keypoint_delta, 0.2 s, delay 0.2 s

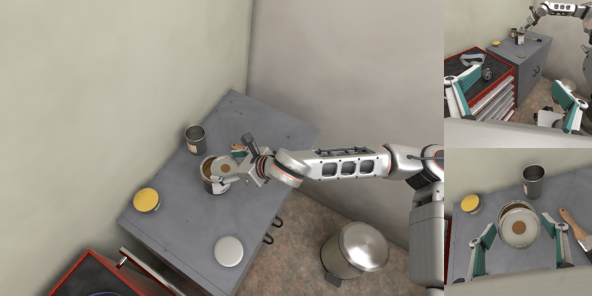R -1 737 403, -57 71 41, 59 0 81, 98. L 10 570 -411, -7 36 93, 99 17 0, 144. Camera 900, -2 84 54, 100 2 0

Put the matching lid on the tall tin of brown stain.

R477510512505501506495501492 L500500500
